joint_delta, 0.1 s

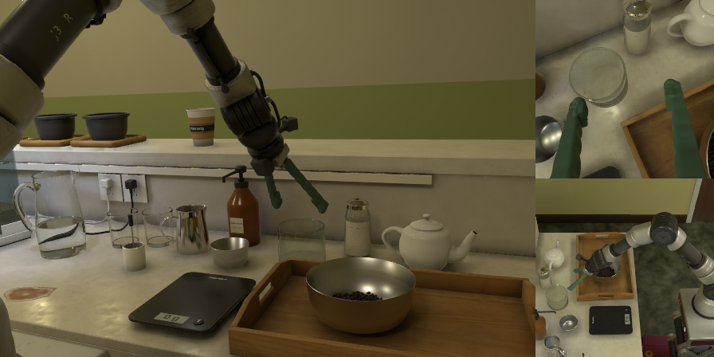R joints 14 38 3 101 -40 5 39, 707 -152 162, 57 -16 -81, -23 -97 4, 96. Torso joints 249. Camera -224 -470 429, 90 37 -21, 37 -93 -5

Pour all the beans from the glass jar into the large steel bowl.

done
